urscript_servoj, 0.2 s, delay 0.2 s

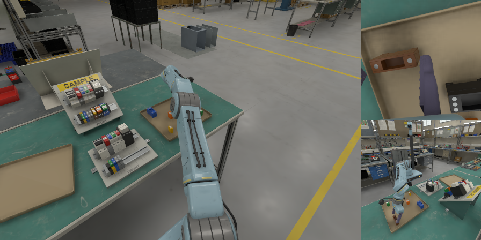R joints 34 71 15 33 -62 79 -130, 684 -444 58, 0 -44 -90, -100 0 -1, 71. Torso joints 518. Base. Camera 5 131 653, 58 -48 -66, -63 -77 0
servoj([0.5895, 1.2376, 0.2588, 0.5755, -1.0836, 1.3871, -2.2699])
rq_move(4)
set_torso([0.518])
set_base([0.000, 0.000, 0.0000])

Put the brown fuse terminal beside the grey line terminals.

servoj([0.5871, 1.2640, 0.2562, 0.5763, -1.0807, 1.3594, -2.2469])
rq_move(82)
